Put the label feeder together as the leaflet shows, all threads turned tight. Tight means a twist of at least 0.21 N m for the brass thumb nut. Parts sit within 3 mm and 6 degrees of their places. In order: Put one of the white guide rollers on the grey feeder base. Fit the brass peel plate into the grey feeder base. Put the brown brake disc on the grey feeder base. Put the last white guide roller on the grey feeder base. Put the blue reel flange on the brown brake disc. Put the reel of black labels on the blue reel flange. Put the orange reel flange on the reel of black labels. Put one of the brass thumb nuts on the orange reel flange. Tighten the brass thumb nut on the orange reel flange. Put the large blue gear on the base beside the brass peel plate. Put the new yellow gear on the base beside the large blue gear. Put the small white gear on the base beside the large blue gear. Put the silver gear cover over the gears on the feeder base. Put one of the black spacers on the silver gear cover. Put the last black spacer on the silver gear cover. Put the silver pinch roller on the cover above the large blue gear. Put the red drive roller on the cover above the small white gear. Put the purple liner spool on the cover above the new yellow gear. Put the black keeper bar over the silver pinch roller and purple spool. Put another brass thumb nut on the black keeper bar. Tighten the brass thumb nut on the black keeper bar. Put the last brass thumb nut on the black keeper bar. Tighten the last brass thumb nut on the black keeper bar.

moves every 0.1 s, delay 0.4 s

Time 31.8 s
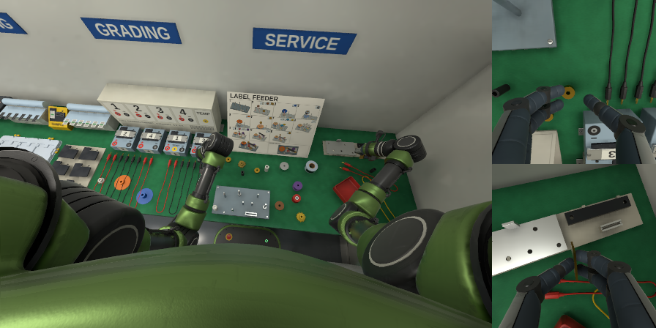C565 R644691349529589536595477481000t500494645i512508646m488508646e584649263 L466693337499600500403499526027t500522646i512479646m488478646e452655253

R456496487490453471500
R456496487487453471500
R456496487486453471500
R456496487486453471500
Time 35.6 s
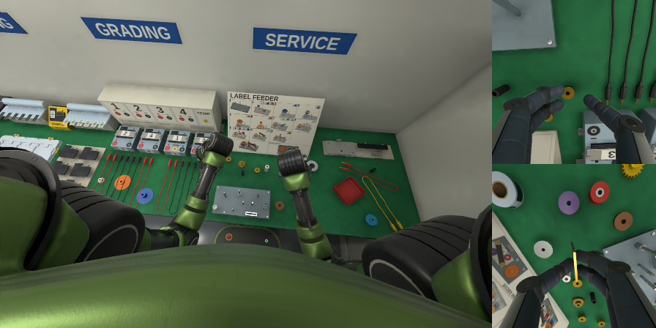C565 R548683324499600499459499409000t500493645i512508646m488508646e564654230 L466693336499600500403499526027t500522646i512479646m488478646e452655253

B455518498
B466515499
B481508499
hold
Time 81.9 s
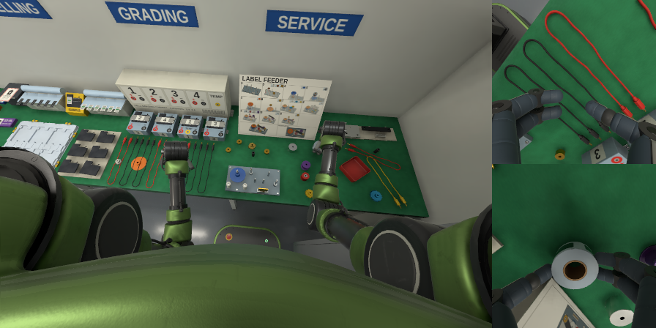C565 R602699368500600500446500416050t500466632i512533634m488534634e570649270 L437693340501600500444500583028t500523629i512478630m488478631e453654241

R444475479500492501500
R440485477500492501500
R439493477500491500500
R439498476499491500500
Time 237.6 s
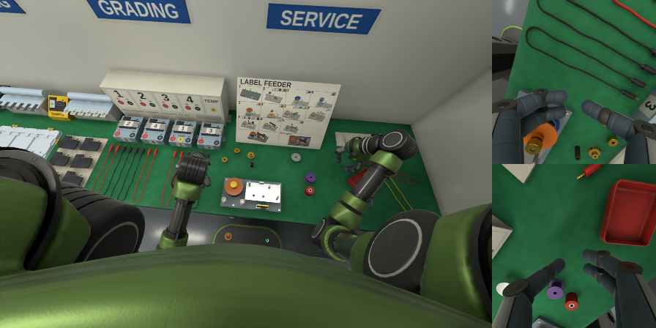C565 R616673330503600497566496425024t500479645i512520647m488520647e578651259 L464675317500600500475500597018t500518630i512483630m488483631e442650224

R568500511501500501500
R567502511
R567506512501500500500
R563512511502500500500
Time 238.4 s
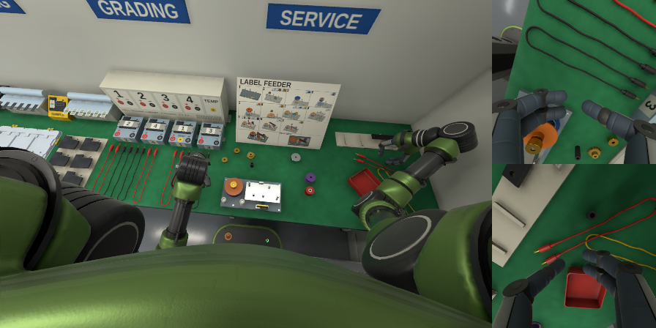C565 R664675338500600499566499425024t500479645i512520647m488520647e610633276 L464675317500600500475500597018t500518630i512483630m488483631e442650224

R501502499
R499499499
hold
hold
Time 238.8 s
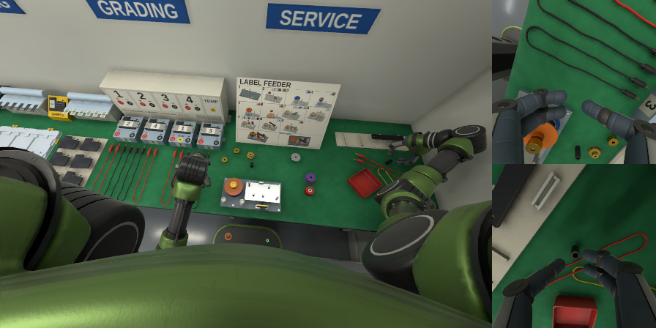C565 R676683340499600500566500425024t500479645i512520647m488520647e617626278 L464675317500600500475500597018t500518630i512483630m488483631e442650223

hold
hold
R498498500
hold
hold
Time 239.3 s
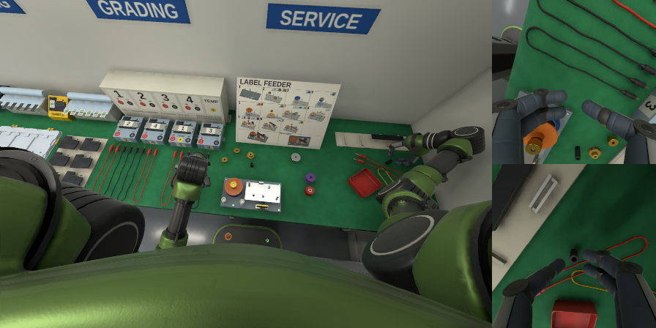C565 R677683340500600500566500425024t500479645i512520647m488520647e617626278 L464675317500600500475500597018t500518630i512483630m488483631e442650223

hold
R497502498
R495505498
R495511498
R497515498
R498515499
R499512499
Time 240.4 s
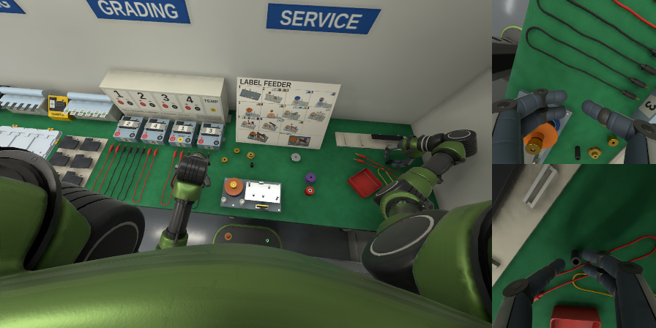C565 R675689340500600500566500425024t500479645i512520647m488520647e616628278 L464675317500600500475500597018t500518630i512483630m488483631e442650223

Rt500504500i500496500m500496500
Ri500495500m500495500
Rt500504500m500495500
Rt500504500i500495500m500495500
Rt500504500i500495500m500495500
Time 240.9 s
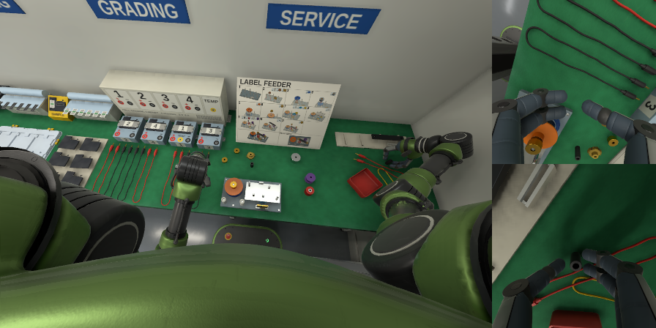C565 R675690340500600500566500425024t500479645i512520647m488520647e616628278 L464675317500600500475500597018t500518630i512483630m488483631e442650223

Rt500504500i500495500m500495500
Rt500504500i500495500m500494500
Rt500499500i500499500m500494500
Rt500501500i500499500m500499500
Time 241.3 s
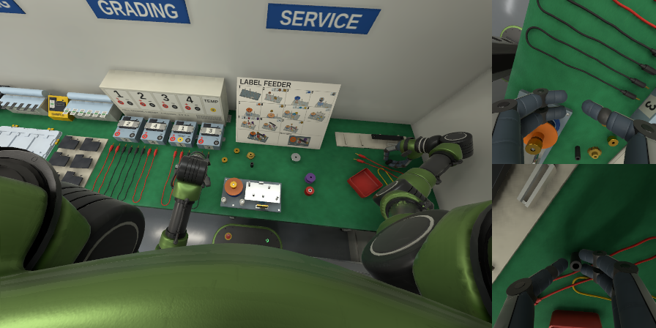C565 R675690340500600500566500425012t500485645i512513647m488513647e616628278 L464675317500600500475500597018t500518630i512483630m488483631e442650223

Rt500504498i500496498m500498498
Rt500509497i500494498m500497498
Rt500507497
R499495500
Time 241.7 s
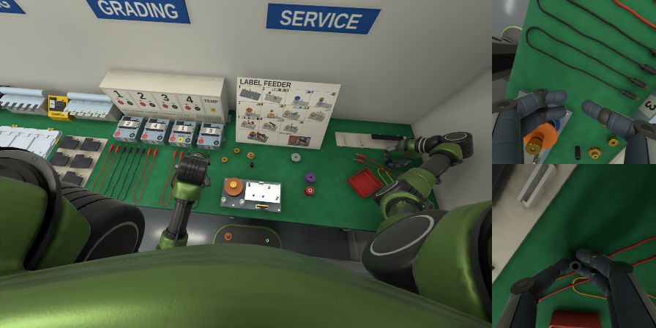C565 R675690340500600500566500425008t500485646i512512647m488509647e616628278 L464675317500600500475500597018t500518630i512483630m488483631e442650224

R498480499502500498500m500496498
R495462499503500496500i500494497
R486447496505499495500
R475441494506499494500t500506498i500493497m500495498
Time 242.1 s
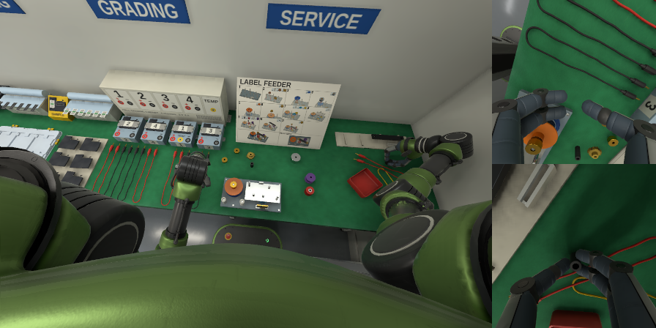C565 R675690340500600500566500425006t500488645i512511647m488509647e616628278 L464675317500600500475500597018t500518630i512483630m488483631e442650223

R461446491506498494500
R449456489506498494500t500508497m500494498
R439470487506498495500i500493497
R434481486507498495500
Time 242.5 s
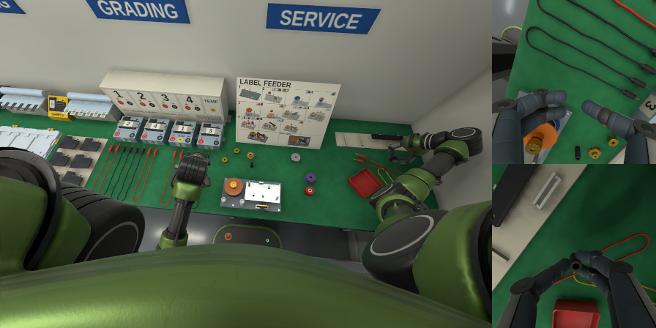C565 R673677340505600504566500425006t500487645i512511646m488509646e610633274 L464675317500600500475500597018t500518630i512483630m488483631e442650223

R431490486505497497500m500495498
R430496486503497500500
R430499486502497502500
R430500487
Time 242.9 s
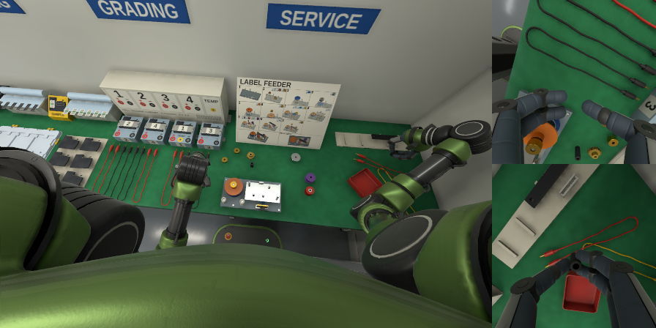C565 R653662336513598513568501427005t500488645i512511646m488509646e596644267 L464675317500600500475500597018t500518630i512483630m488483631e442650224

R431500487501497503500
R431499487500497503500
R431500486499497504500
R432500486498497504500
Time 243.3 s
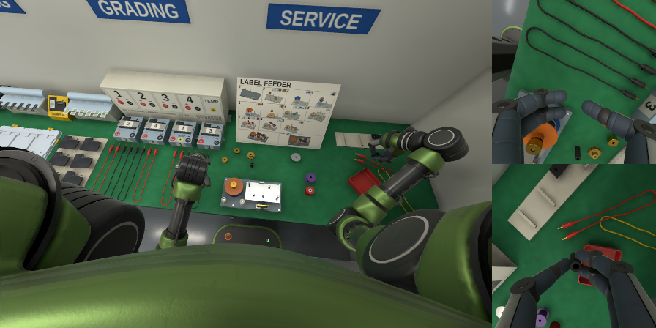C565 R629661332513598517571503429005t500488645i512511646m488509646e581651259 L464675317500600500475500597018t500518630i512483630m488483631e442650224

R432500486498497505500
R432499486498497505500
R432499487497497505500
R432499487497497504500
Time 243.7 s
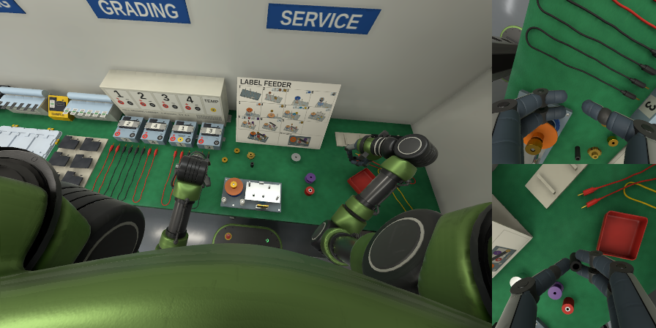C565 R608661328510598517572505431005t500488645i512511646m488509646e569654249 L464675317500600500475500597018t500518630i512483630m488483631e442650224

R432500487497497504500
R432500487497497504500
R432500486496498503500
R432499487496498503500
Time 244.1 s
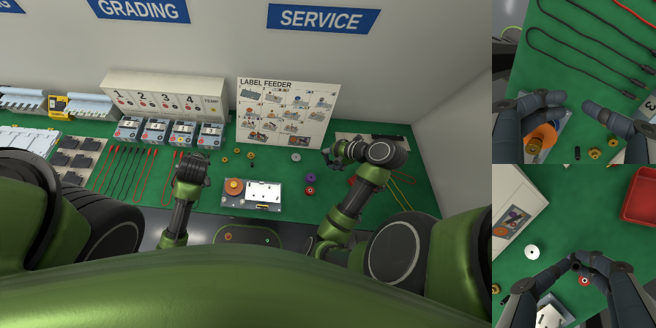C565 R584661324504599514575506434005t500488645i512511646m488509646e562655240 L464675317500600500475500597018t500518630i512483630m488483631e443650224

R432499487496497502500
R432500487496497502500
R432501487496497501500
R432501487496498501500
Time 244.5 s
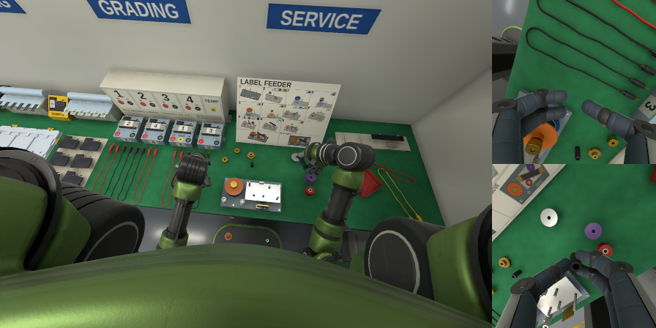C565 R560661320501600510576506436005t500488645i512511646m488509646e561654232 L464675317500600500475500597018t500518630i512483630m488483631e443650224

R431503488497498501500
R433506488497498500500
R442511490497498500500
R456516492497498500500
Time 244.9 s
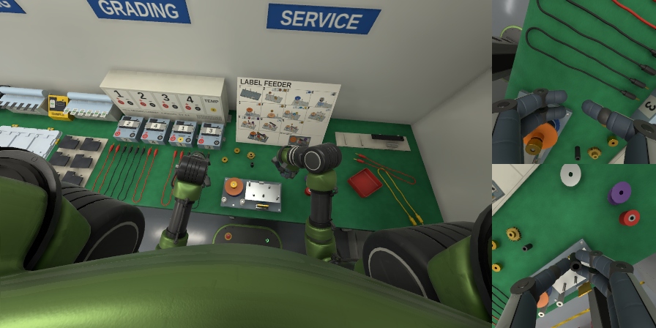C565 R533661315500600504579503438005t500488645i512511646m488509646e564654233 L464675317500600500475500597018t500518630i512483630m488483631e443650224

R474513495
hold
hold
R500500499500500500500
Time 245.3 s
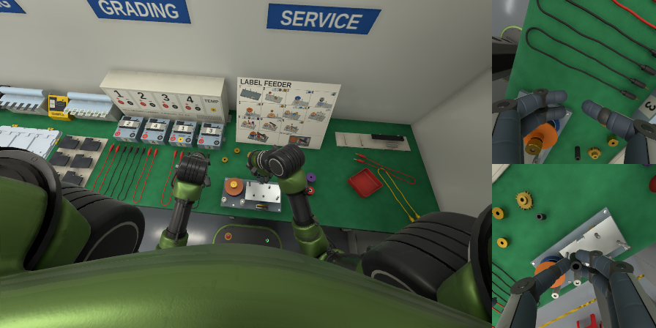C565 R514664312500600501580500440005t500488645i512511646m488509646e563655238 L464675317500600500475500597018t500518630i512483630m488483631e443650224

hold
hold
hold
hold
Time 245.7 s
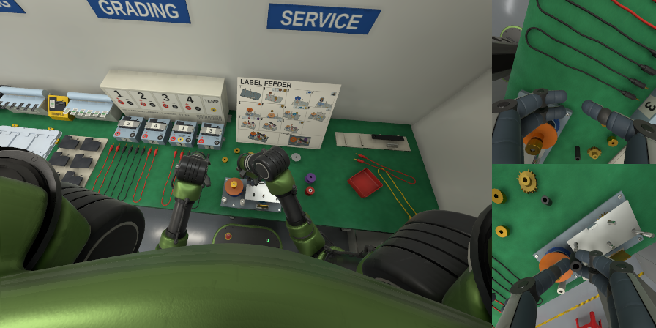C565 R510666311500600500580500440005t500488645i512511646m488509646e563655238 L464675317500600500475500597018t500518630i512483630m488483631e443650224

R501500499
R502500499
hold
hold
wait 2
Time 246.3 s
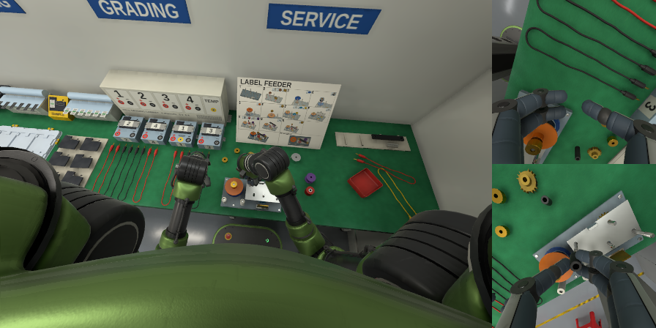C565 R510666311500600500580500440005t500488645i512511646m488509646e563655238 L464675317500600500475500597018t500518630i512483630m488483631e443650224

R501502500
R502504500
R502506499
R502506499501500500500
R501506499
R500506499
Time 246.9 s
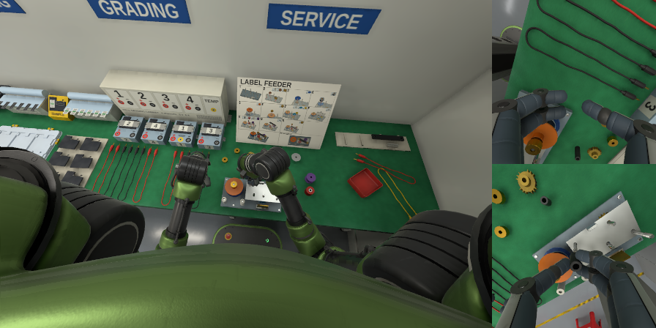C565 R510667311500600500580500440005t500488645i512511646m488509646e564655238 L464675317500600500475500597018t500518630i512483630m488483631e443650224

R500507499
R500507500
R500507500
R500507499
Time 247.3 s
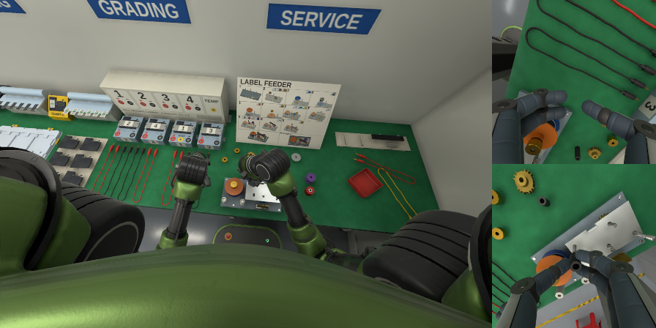C565 R511669311500600500580500440005t500488645i512511646m488509646e565655236 L464675317500600500475500597018t500518630i512483630m488483631e443650224

R500507499
R500507499
R500506500
R501506500
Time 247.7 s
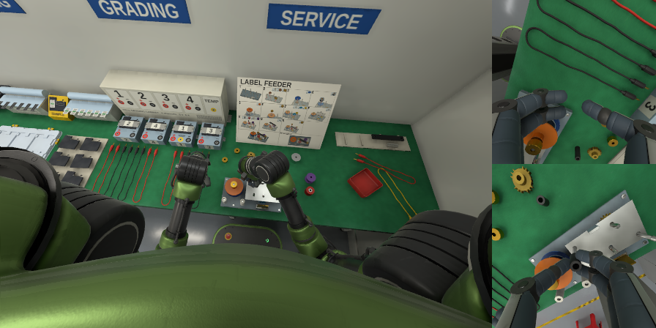C565 R510671311500600500580500440005t500488645i512511646m488509646e565654235 L464675317500600500475500597018t500518630i512483630m488483631e443650224

R501506500
R501507500
R501508500
R501508500
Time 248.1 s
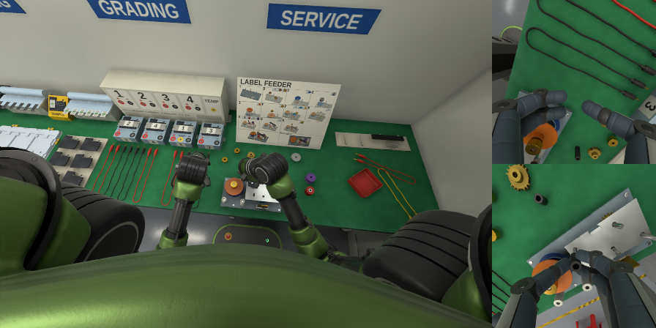C565 R510674311500600500580500440005t500488645i512511646m488509646e566654234 L464675317500600500475500597018t500518630i512483630m488483631e443650224

R501507499
R501507500
R501507500
R501507500
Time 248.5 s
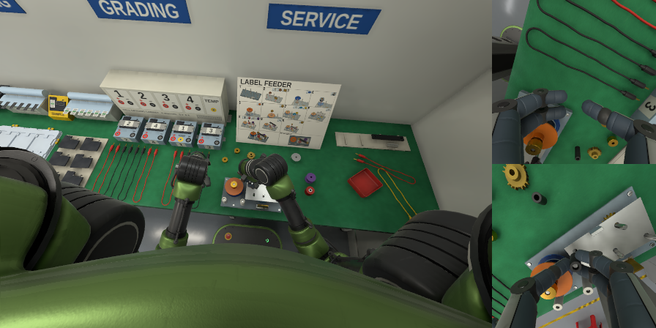C565 R510676311500600500580500440005t500488645i512510646m488509646e567654233 L464675318500600500475500597018t500518630i512483630m488483631e443650224

R501507500
R500507500
R500507500
hold
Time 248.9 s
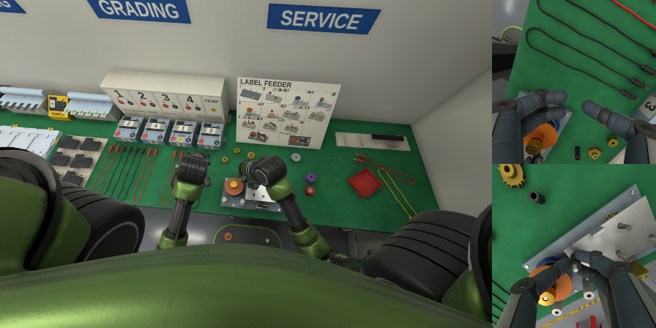C565 R510679311500600500580500440005t500488645i512510646m488509646e567654232 L464675318500600500475500597018t500518630i512483630m488483631e443650224

hold
hold
hold
Lt500504504i500495504m500495504
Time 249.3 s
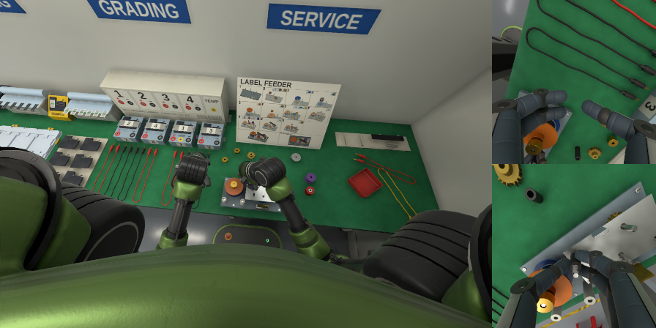C565 R510681311500600500580500440005t500488645i512510646m488509646e567654232 L464675317500600500475500597018t500518630i512483630m488483631e443650224

Lt500520514i500480514m500480514
Lt500541517i500459517m500459517
Lt500548511i500455512m500455512
Li500462503m500462503
hold
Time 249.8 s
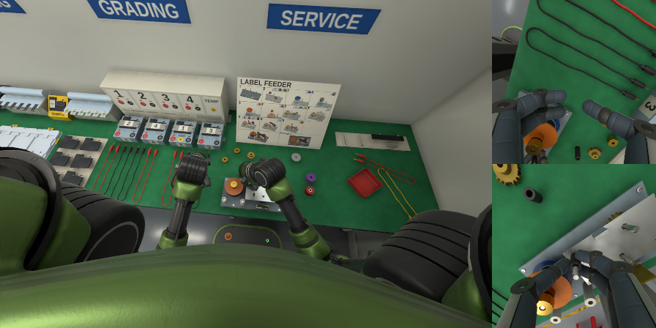C565 R510682311500600500580500440005t500488645i512510646m488509646e568654232 L464675317500600500475500597040t500529639i512472640m488472640e443650224

Lt500509498i500490498m500490498
Lt500505499
Rt500506498i500494498 Lt500500499i500502499m500501499
R501499500t500502499i500498499m500498499 Lt500488500i500511500m500510500
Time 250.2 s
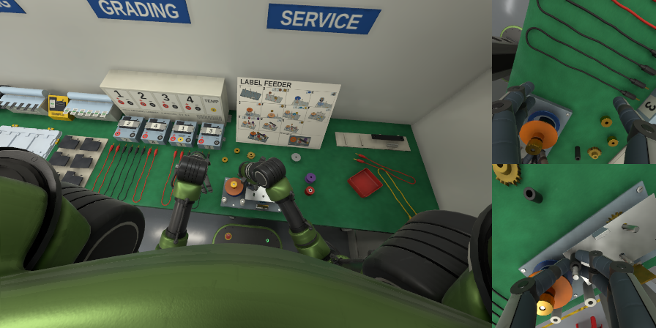C565 R510682311500600500580500440005t500488645i512510646m488509646e568654232 L464675318500600500475500597123t500570646i512430647m488430648e443650224

Rt500499500i500501500m500501500 L501499500i500512500m500511500
R501497500t500498500i500502500m500502500 L507493510500502500500t500489500i500512500m500511500
R500495500t500497500i500503500m500503500 L517486523500505500500t500489500i500511500m500510500
R500484500t500497500i500504500m500504500 L530483537500508500500t500489500i500511500m500511500
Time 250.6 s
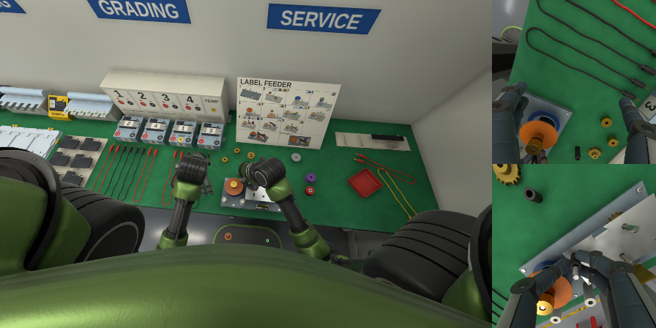C565 R510682311500600500580500440005t500487645i512510646m488509646e568654232 L464675318500600500475500597123t500571646i512431647m488430647e443650224

R502470500i500503500 L540487544500510500500t500489500i500512500m500511500
R515464504t500499500 L550492543500512500500t500489500i500512500m500511500
R532467508i500502500m500503500 L556496538500513500500t500489500i500512500m500511500
R547477512t500499500m500503500 L562499528500513500500t500489500i500512500m500511500
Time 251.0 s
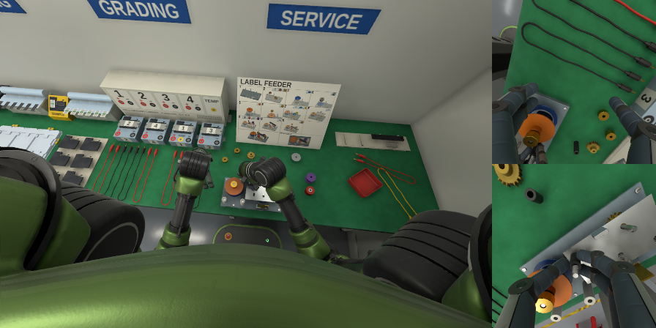C565 R510680312500600501580500440012t500484645i512513646m488512646e567654233 L469672324500600500480500598094t500556646i512446647m488444647e445653234

R556486514 L566503519500513500500t500489500i500512500m500511500
R559494515499501500500 L567510509501512499500t500488500i500512500m500512500
R560498516 L564518501501511499500t500488500i500512500m500512500
R559500516 L551527496500509499500t500488500i500512500m500513500
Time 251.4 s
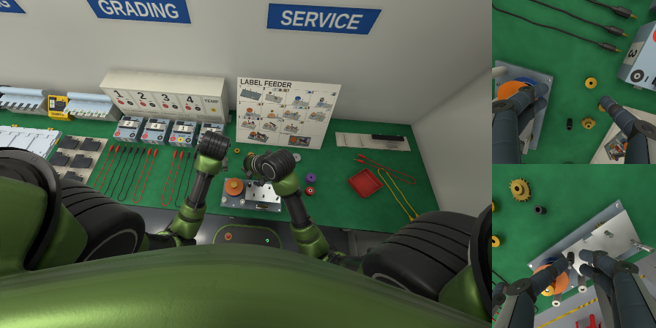C565 R519668314500600501580500440016t500483645i512516646m488515646e565654234 L488670338499600499495501600067t500543646i512460647m488457647e453655253

R559502516 L535532495500506499500t500489500i500506500m500513500
R559505515 L519527496t500494500i500506500m500506500
R558509515 Lt500498499i500501499m500502499
R550516513500501499500 Lt500495499i500505499m500503499
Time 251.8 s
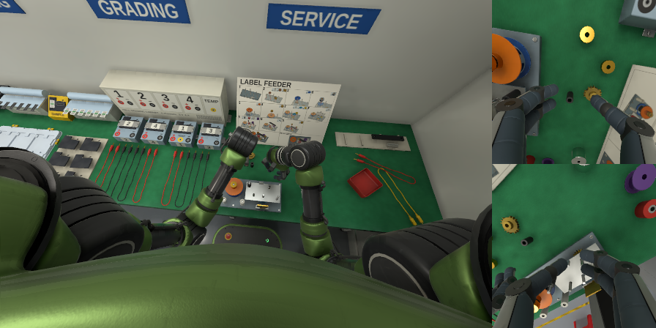C565 R540667319499600500580501440017t500482645i512517646m488517646e562655235 L509676340499600500508500600040t500529646i512474647m488471647e459654260

R540523511 Lt500498500i500501500m500502500
R524520506 Lt500495499i500503500m500504499
R512511503 Lt500501500i500500501m500501500
hold
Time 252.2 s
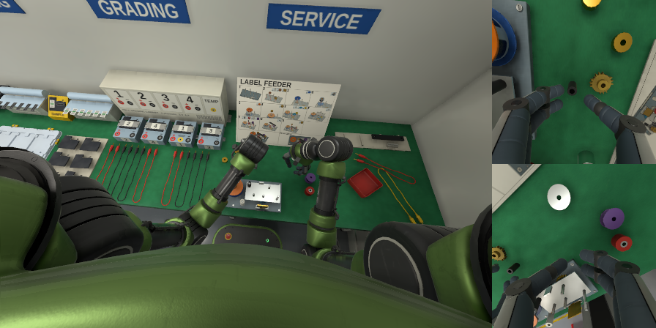C565 R562671325499600499579500439017t500482645i512517646m488517646e562655239 L515682339500600500511500599026t500521645i512479646m488478646e459654260

hold
R499499499
hold
hold
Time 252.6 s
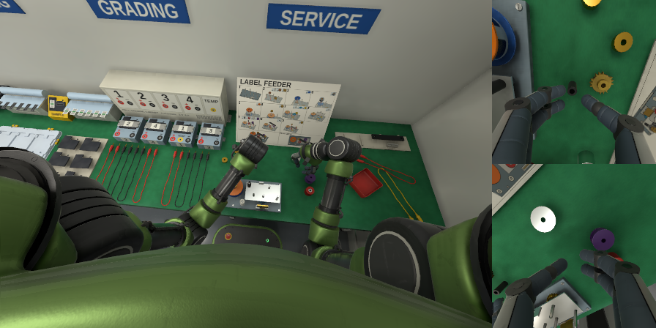C565 R566675326500600499579500439017t500482645i512517646m488517646e562655239 L514682339500600500511500599024t500521645i512480647m488480646e459654260

hold
R498499499
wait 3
L498502499500501500500
L497506498
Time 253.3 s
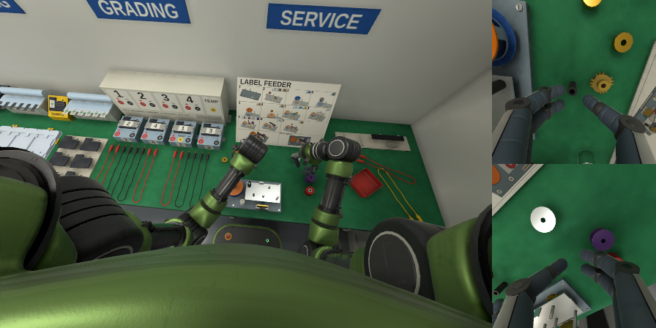C565 R566675326500600500579500439017t500482645i512517646m488517646e562655239 L514682339500600500511500599025t500521645i512479647m488480646e459654260

L497511498
L498515499
L499516499
L500513500
L500508499
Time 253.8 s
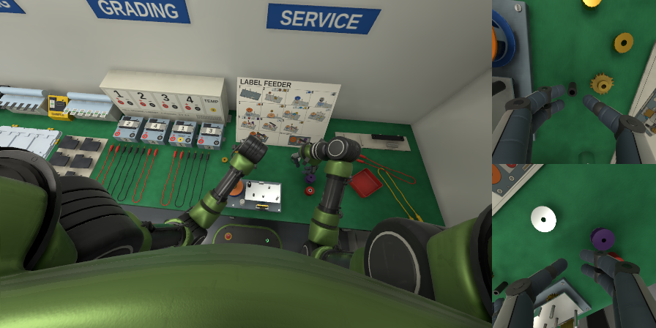C565 R566675326500600500579500439017t500482645i512517646m488517646e561655239 L514684338500600500512500599025t500521645i512479647m488480646e458654259

hold
hold
hold
Lt500497500i500505499m500504500
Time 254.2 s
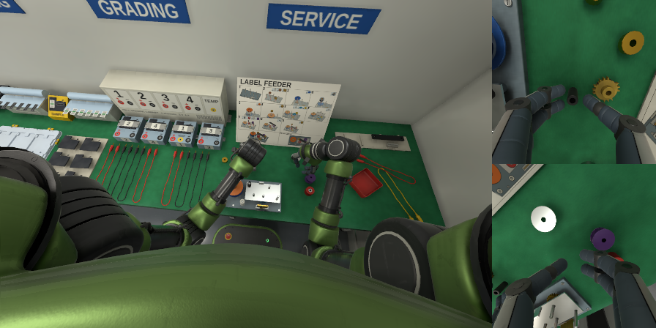C565 R566675326500600500579500439017t500482645i512517646m488517646e562655239 L514689338500600499512501599025t500521645i512479647m488480646e457654258

Lt500496500i500506499
Lm500505500
Lt500496500i500505500m500505500
Lt500496500i500504500m500504500
Lt500496500i500504500m500505500
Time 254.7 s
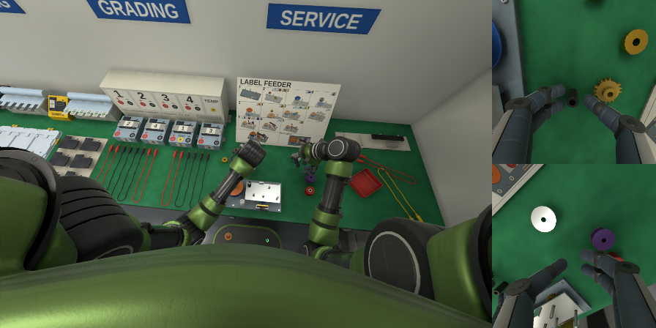C565 R566675326500600500579500439017t500482645i512517646m488517646e562655239 L514689338500600500512500599022t500520645i512481647m488481646e457654258

Lt500496500i500505500m500505500
Lt500496500m500505500
Lt500501500i500505500m500499500
Lt500498499i500501499m500502499
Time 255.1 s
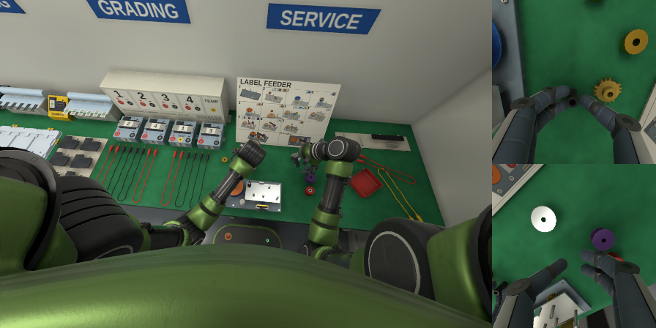C565 R566675326500600500579500439017t500482645i512517646m488517646e562655239 L514689338500600500512500599011t500515645i512487646m488487646e457654258

Lt500495498i500503498m500505498
Lt500492497i500503498m500507498
L499497499t500494498m500505498
L500483498
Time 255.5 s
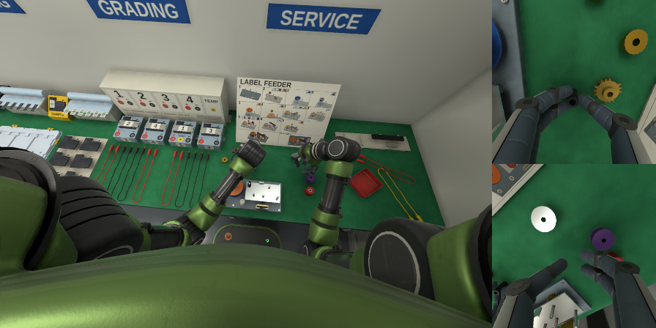C565 R566675326500600500579500439017t500482645i512517646m488517646e562655239 L514689338500600500512500599008t500514646i512490647m488488647e457654258

L501467497m500505498
L505452493t500494498
L508446486501501500500i500504499
L514449476
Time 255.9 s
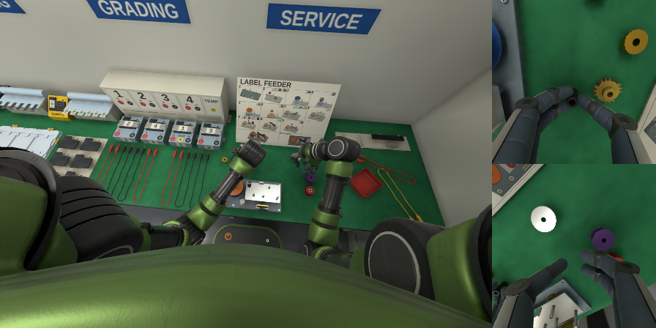C565 R566675326500600500579500439017t500482645i512517646m488517646e562655239 L514689338500600499512501599006t500513645i512490646m488489647e457654258

L519455466t500493497i500505498m500506497
L525467457500501500500m500507497
L528478452499502500500
L530489448499502500500i500505498
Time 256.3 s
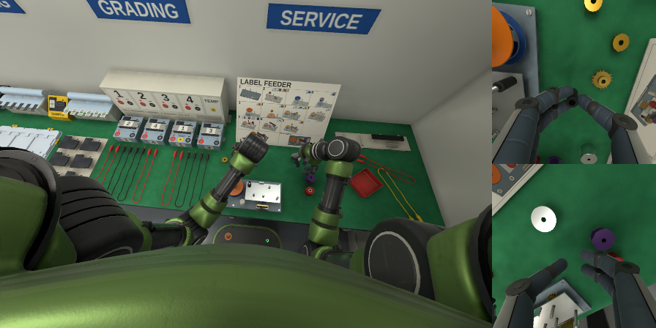C565 R566675326500600500579500439017t500482645i512517646m488517646e562655239 L516673335500600500512500599006t500512645i512490646m488489647e460654261

L531496447499502500500
L531502447
L530505449500502500500
L525510456
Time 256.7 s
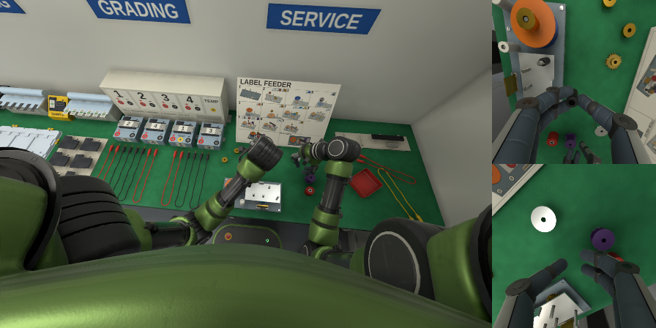C565 R566675326500600500579500439017t500482645i512517646m488517646e561655239 L524662321500600501514499599005t500512645i512490646m488490646e464654260

L519514466
L510512480
hold
hold
